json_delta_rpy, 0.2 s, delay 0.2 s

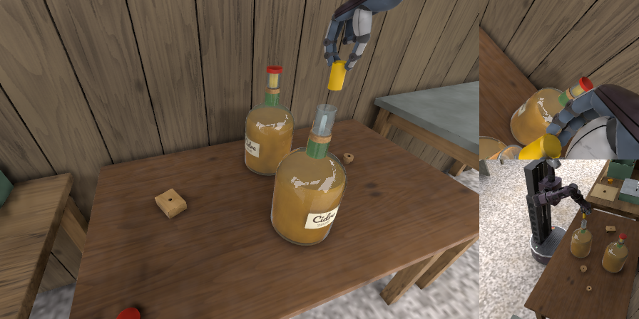R 507 -295 1143, 0 0 -100, 97 25 0, 20, tips 13 22 104, 20 55 105, 5 54 105, -8 34 51, -18 33 46. Base. Head -13 37. Camera 135 -22 1246, 78 -19 -60, -23 -97 0

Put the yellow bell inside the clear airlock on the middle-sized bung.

{"arm": {"position": {"x": 0.3, "y": -0.1, "z": -0.9}, "grip": 0.06}}
